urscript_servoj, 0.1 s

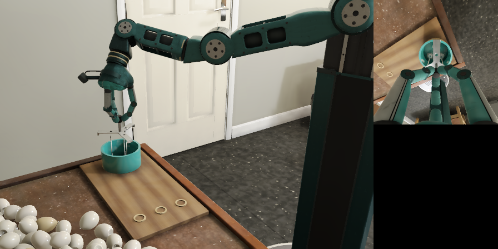R joints 66 66 36 40 -91 107, 391 -523 173, 1 1 -100, -98 -20 -1, 10, tips 0 -11 152, 12 7 152, -13 8 152. Torso joints 615. Camera 1100 284 624, -72 -56 -41, -62 79 0
servoj([1.1532, 1.1547, 0.6238, 0.6912, -1.5967, 1.8684])
rq_move(238)
set_thumb([0.000, -0.011, 0.152])
set_index([0.012, 0.007, 0.152])
set_middle([-0.013, 0.008, 0.152])
set_torso([0.615])

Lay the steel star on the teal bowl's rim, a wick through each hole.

servoj([1.1508, 1.1498, 0.6313, 0.6855, -1.5935, 1.8746])
rq_move(255)
set_thumb([0.000, 0.001, 0.146])
set_index([-0.004, -0.002, 0.142])
set_middle([0.003, -0.002, 0.142])
